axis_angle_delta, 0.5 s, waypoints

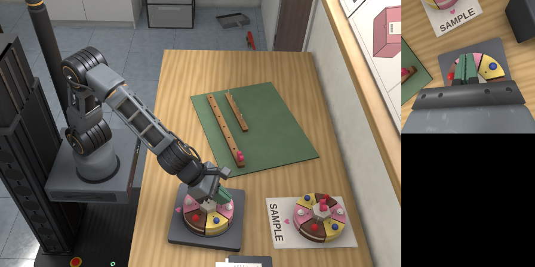R 505 -264 107, 69 -16 -70, -23 -97 0, 1. Base. Camera 467 -886 1002, -3 70 -72, 100 4 0

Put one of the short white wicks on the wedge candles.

position: 0.0 0.0 -1.1; rotation: -0.13 -0.96 -0.26 0.7; gripper: 0.1
base: 0.0 0.0 0.0
